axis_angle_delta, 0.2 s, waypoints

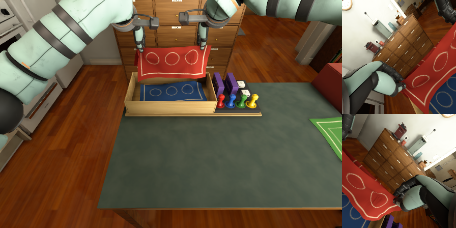R 739 -92 184, 14 -1 -99, 99 -3 14, 0, tips 11 37 102, 19 45 104, 3 52 105. L 739 95 177, 14 0 -99, -99 4 -14, 0, tips 15 -37 102, 18 -49 105, 3 -46 104. Base. Head 0 28. Camera 267 0 403, 67 0 -75, 0 -100 0

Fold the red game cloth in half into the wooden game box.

right position: 3.8 0.0 0.0; rotation: -0.01 -1.00 0.01 2.9; thumb: 0.5 2.4 -1.3; index: -0.2 -1.6 -0.9; middle: 0.1 -1.2 -0.5
left position: 3.7 0.0 0.1; rotation: 0.01 -1.00 -0.02 2.8; thumb: 0.2 -2.4 -1.4; index: -0.1 2.0 -1.0; middle: 0.1 0.8 -0.4
base: 0.0 0.0 0.0
